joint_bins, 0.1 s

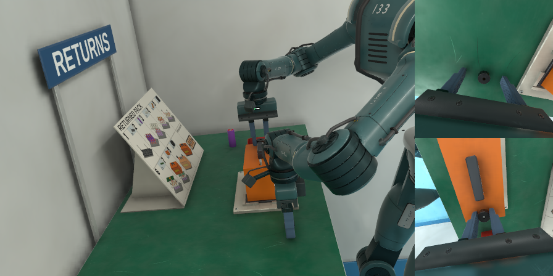R joints 54 40 -64 110 -115 100 150, 413 -161 129, 0 0 -100, 100 4 0, 25. L joints 58 37 -92 109 58 -78 75, 358 119 16, 0 -1 -100, -1 -100 1, 78. Torso joints 457. Base. Camera 366 1053 593, 16 -93 -34, -98 -11 -15

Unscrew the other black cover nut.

128 128 128 128 128 128 128 34 128 128 128 128 128 128 128 186 128 128 128 128
